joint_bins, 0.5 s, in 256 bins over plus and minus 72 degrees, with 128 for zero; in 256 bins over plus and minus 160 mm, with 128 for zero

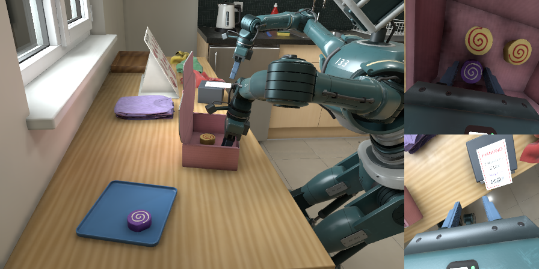R joints 130 59 -119 112 -81 79 -130, 458 -277 152, 24 0 -97, -1 -100 0, 50. L joints 109 41 -118 121 81 -67 88, 425 156 20, 23 1 -97, 13 -99 2, 57. Torso joints 258. Base. Camera 332 1013 488, 17 -88 -43, -98 -21 4

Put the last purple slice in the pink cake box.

128 128 128 128 128 128 128 115 132 129 131 129 134 124 125 153 128 128 128 128
